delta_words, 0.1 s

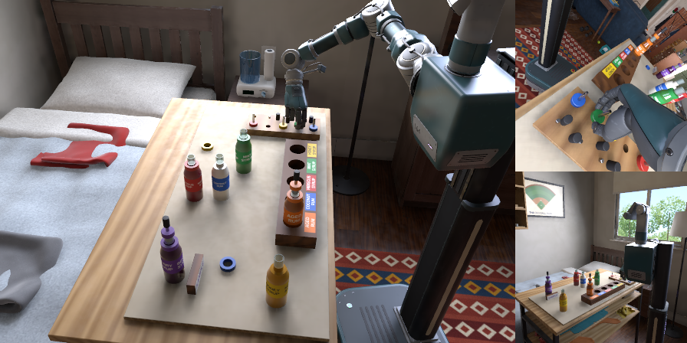R 162 872 1361, 0 100 0, 11 0 -99, 23, tips 15 28 124, 24 66 125, 6 66 125, -10 41 63, -22 40 57. Base. Camera 934, 1 63 78, 100 -2 0

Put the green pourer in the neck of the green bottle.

R left 1 up 26 near 2 tipaway 0 close 15t501513497i499492498m500493498r500500497l501501498 B500500500
